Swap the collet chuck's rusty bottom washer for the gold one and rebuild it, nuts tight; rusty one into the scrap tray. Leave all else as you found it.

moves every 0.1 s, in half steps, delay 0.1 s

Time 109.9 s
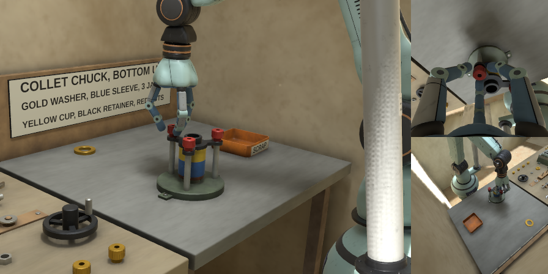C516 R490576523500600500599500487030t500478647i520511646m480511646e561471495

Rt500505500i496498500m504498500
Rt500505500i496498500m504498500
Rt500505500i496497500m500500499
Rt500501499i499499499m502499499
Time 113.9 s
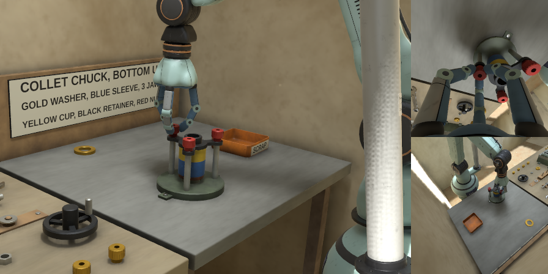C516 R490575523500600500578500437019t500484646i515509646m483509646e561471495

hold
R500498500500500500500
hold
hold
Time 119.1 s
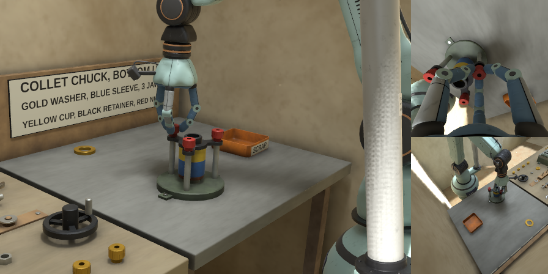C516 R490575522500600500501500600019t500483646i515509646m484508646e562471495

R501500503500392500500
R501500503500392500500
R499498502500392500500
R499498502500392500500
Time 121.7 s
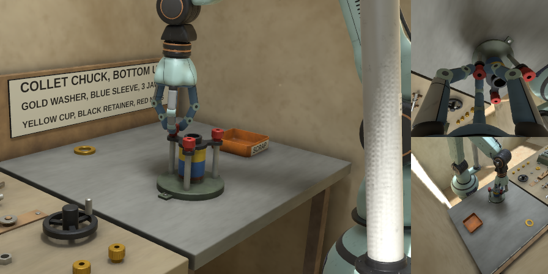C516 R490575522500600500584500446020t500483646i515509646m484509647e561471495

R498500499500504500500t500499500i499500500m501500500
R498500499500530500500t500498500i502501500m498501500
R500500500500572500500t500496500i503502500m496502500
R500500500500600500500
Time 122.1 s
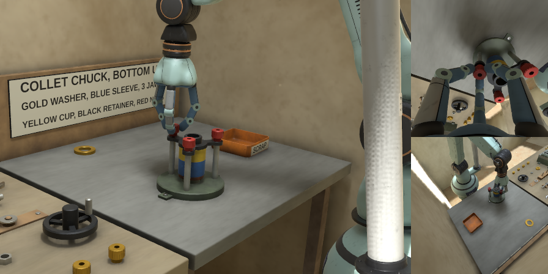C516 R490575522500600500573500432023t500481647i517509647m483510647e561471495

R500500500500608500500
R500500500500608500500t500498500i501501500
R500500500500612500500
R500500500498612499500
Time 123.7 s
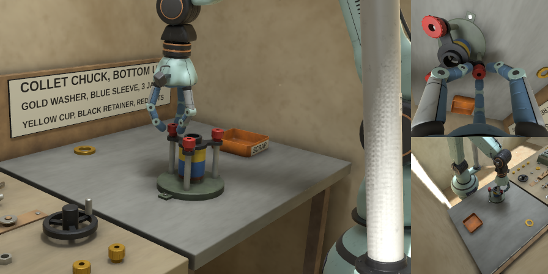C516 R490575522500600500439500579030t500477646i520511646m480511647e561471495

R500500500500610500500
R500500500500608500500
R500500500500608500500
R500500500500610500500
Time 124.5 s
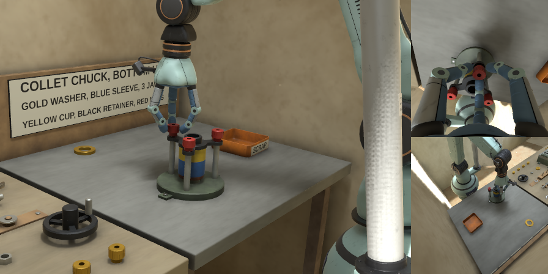C516 R490575522500600500590500544030t500477646i520511646m480511647e561471495

R500500500500608500500
R500500500500584500500
R500500500500542500500
hold
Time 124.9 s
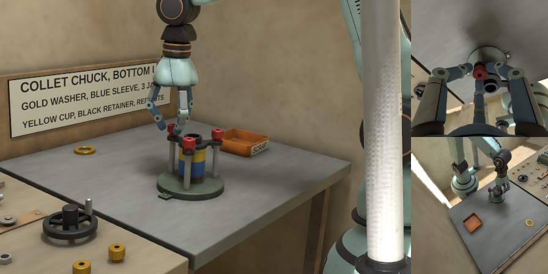C516 R490575522500600500599500487030t500477646i520511646m480511647e561471495

hold
R500500500500496500500t500505500i496498500m505497500
R500500500500492500500
R500500500500484500500i496498500m505497500
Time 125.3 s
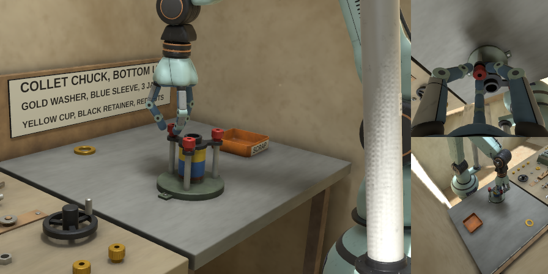C516 R490575522500600500599500488026t500479646i519510647m481510647e561471495

R500500500500470500500t500505500i496498500m501500499
R500500500500438500500t500500501i496497500m501500499
R500500500500408500500t500503499i495497498m507497497
R501500498500394500500t500507496i492494495m513494495
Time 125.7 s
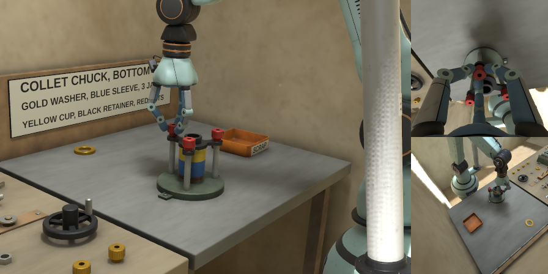C516 R490575522500600500597500524022t500482647i515510647m482509647e561471495

R500500500500392500500t500511494i488492492m517492492
R500500500500392500500
R500500500500392500500m515492493
R500500500499392502500
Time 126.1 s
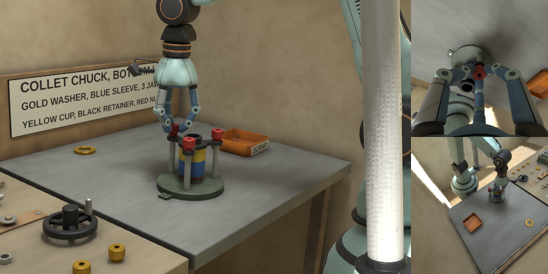C516 R490575522500600500550500587019t500483646i515509646m484509647e561471495

R500498500499392502500
R500498500500392500500
R500500500500392500500
R500500500500392500500
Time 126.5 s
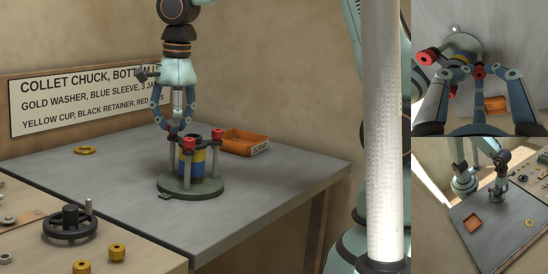C516 R490575522500600500471500596019t500482646i515509646m484508647e561471495

R500498500502392501500
R500498500500392500500
R500500500500392500500
R499500502500392500500
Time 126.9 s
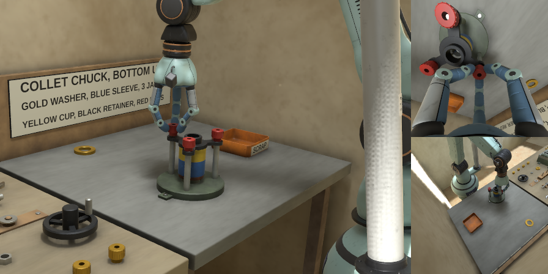C516 R490575522500600500407500536019t500482646i515508646m485508647e562471495

R500498500500392500500
R500500500500392500500t500511495m513493493
R500500500500390500500
R499498502500392500500
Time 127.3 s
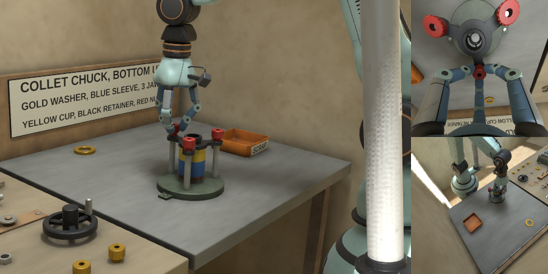C516 R490575522500600500406500465019t500482646i515508646m485508647e562471495

R499498502500394500500
R500500500500392500500
R500500500500392500500
R500498500500392500500
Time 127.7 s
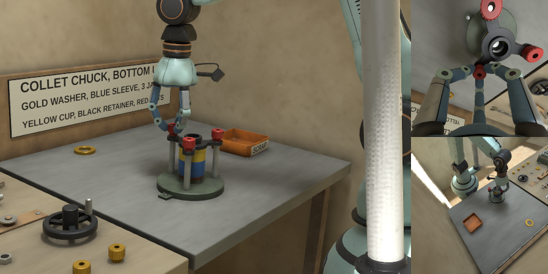C516 R490575522500600500460500408019t500482646i516508646m485508647e562471495

R499498502500390500500
R499500502500392500500
R500500500500394500500i487492493m512491493
R500498500501392503500
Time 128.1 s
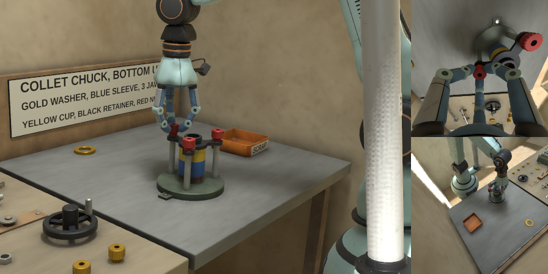C516 R490575522500600500540500408019t500483646i515509646m485509647e561471495

R500498500501400503500
R500500500500438500500
R499500502501478498500
Rt500509496i490493494m511493494
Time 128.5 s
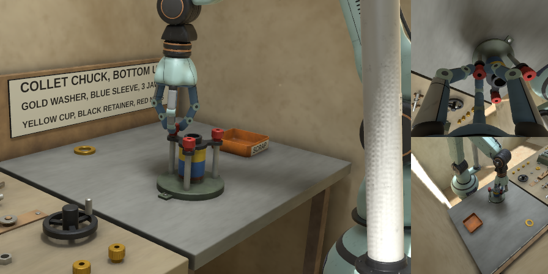C516 R490575522500600500584500445019t500483646i515509646m484508647e562471495

R500498500500500500500t500508496i491493495m510494495
Rt500509496i490492494m511493494
Rt500505498i494495497m507496497
R500500500500504500500t500502499i498498499m503498499
R500500500500514500500t500499500i501501500m499500500
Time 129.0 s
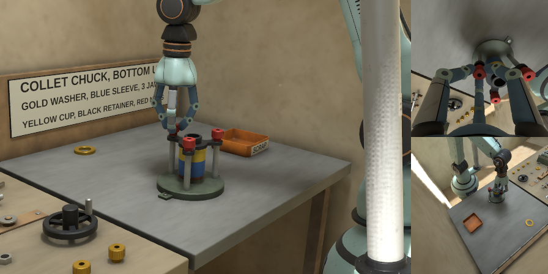C516 R490575522500600500584500445020t500482646i515509646m484508647e562471495

R500500500500548500500t500497500i502502500m497501500
R500500500500582500500t500496500i503502500m496502500
R500500500500598500500
R500500500500602500500t500499500
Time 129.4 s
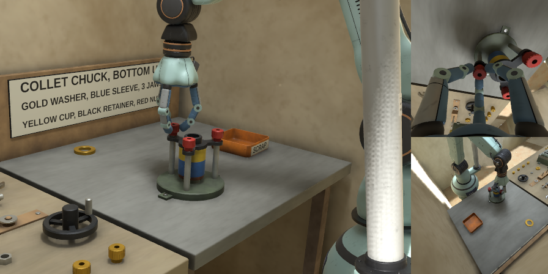C516 R490575522500600500553500415027t500479646i518510646m481510647e562471495

R500500500500604500500t500499500
R500500500498604499500i501501500
R500500500498602499500
R500502500500602500500
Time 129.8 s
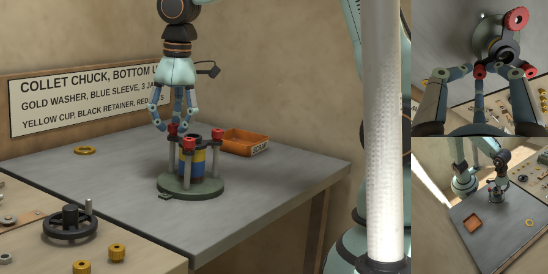C516 R490575522500600500478500402030t500477646i519511647m480511647e562471495

R500500500500602500500
R500500500498604499500
R500500500498602499500
R500500500500602500500
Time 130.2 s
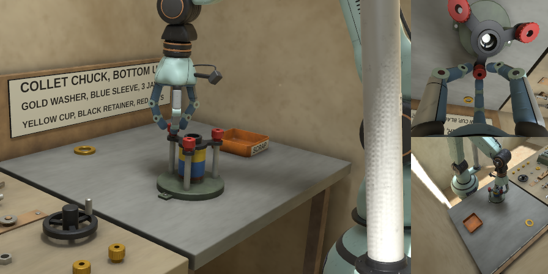C516 R490575522500600500411500454030t500477646i520512647m480511647e562471495

R500500500500604500500
R500500500498602499500
R500500500498600499500
R500500500500596500500
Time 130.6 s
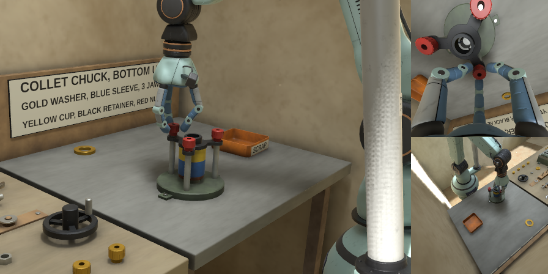C516 R490575522500600500402500520030t500477646i520512647m480511647e562471495

R500500500500560500500
R500500500500522500500
hold
hold
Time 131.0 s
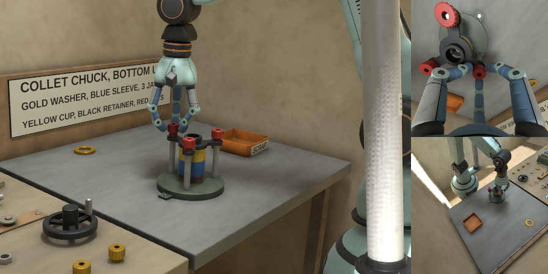C516 R490575522500600500416500554030t500477646i520512647m480511647e562471495

R500500500500496500500t500505500i496497500m506497499
R500500500500492500500
R500500500500484500500t500505500i496497500
R500500500500470500500t500499500i496497500m505498500
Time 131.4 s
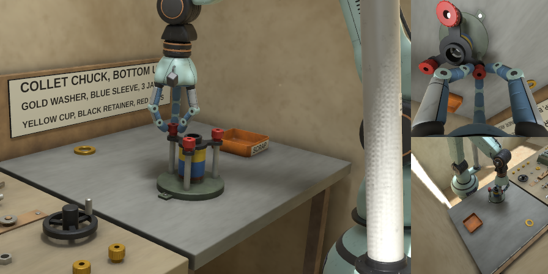C516 R490575522500600500413500550023t500480647i517510647m483509647e562471495

R500500500500442500500t500502499i498499499m503499499
R500500500500414500500t500507497i493496496m508496496
R500500500500402500500t500511495i488493493m513494493
R500500500502402501500t500512495i487491492m514493492
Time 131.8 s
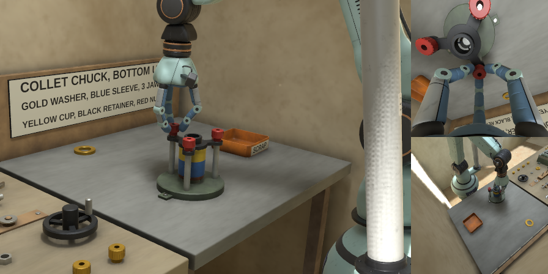C516 R490575522500600500400500502021t500481646i516510646m484508647e562471495

R500500500502402501500
R500500500500402500500
R500500500500402500500
R500498500500402500500
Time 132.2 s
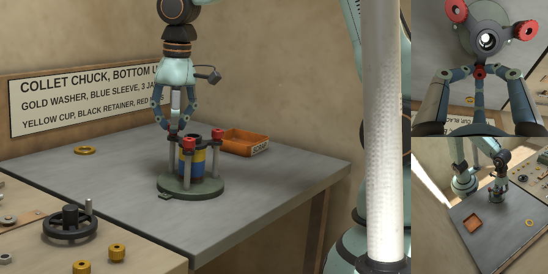C516 R490575522500600500432500427019t500482646i516509646m485508646e562471495

R500498500500402500500
R500500500502402501500
R500498500502400501500
R500498500500400500500
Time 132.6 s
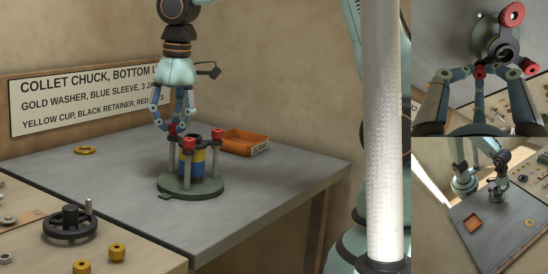C516 R490575522500600500489500401019t500482646i516509646m485509646e562471495

R500498500500400500500
R500498500500400500500
R500498500500402500500
R500498500500410500500
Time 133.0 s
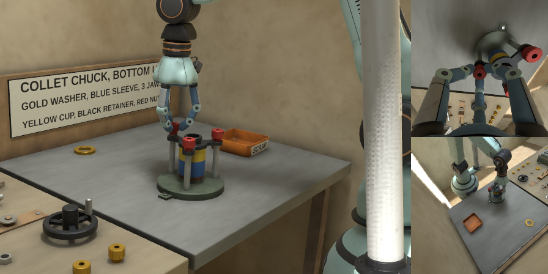C516 R490574522500600500560500420019t500482646i516508646m486509646e562471495

R500498500500442500500
hold
Rt500509496i488494494m510493494
Rt500507497i490496496m507494496
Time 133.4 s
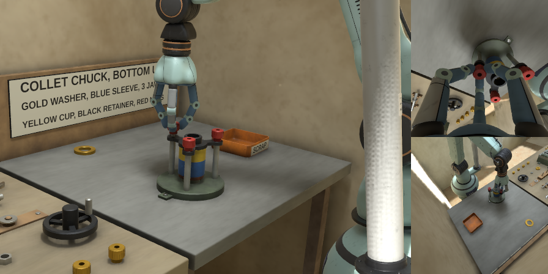C516 R490574522501600500584499446019t500482646i516508646m486509646e562471495

hold
Rm508494496
R500496500
R500486500
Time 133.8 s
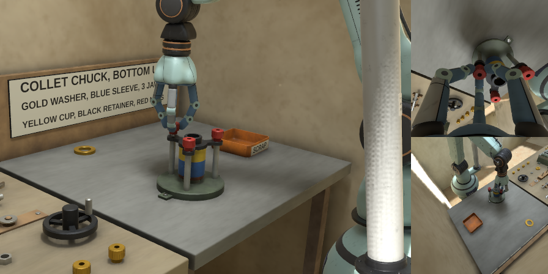C516 R490574522501600500584499445020t500482646i516509646m485508646e562471495

R499474502499504502500
R497458508499524502500
R492450519500550500500i490493495m510494495
R481462538501574498500t500509496i489493494m511493494
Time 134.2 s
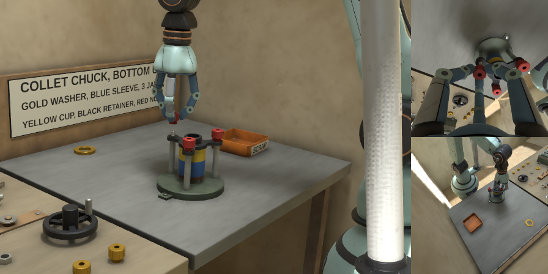C516 R489567523500600500576500435020t500482646i516510646m485508646e564470494

R472486554501588498500i488492493m512492493
R467498562500594500500t500510496i487492493m513492493
R467502562500596500500
R468502560500594500500t500510495
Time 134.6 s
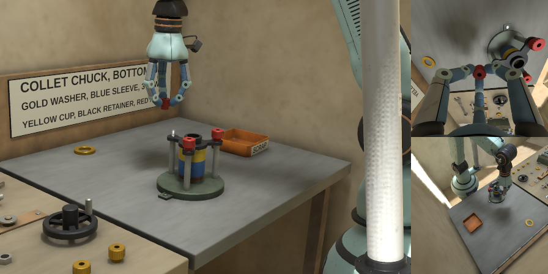C516 R482564537500600500511500401019t500482646i516509646m485508646e556474500

R468508560500596500500
R471524556500594500500
R475540546500596500500
R485554529500596500500
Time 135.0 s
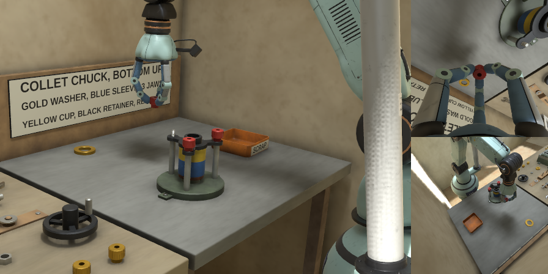C516 R476569549500600499442500419019t500482646i516509646m485508646e548481507

R494564513500596500500
R498568503500596500500
R499570502501596498500
R500570500501596498500
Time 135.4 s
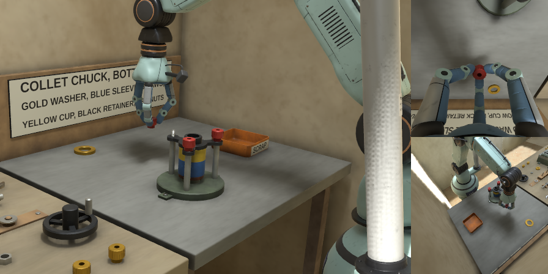C516 R475582550500600499405500469019t500482646i516509646m485508646e544484509

R501570498500592500500
R500566500502570501500
R500560500502544501500
R500544500500520500500
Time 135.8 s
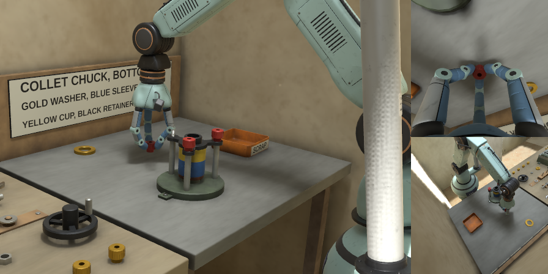C516 R475597551500600500404500527019t500482646i516509646m485508646e539489512

R500526500
R500512500t500509497i489494495m510493495
Rt500507497i491495496m508494496
hold
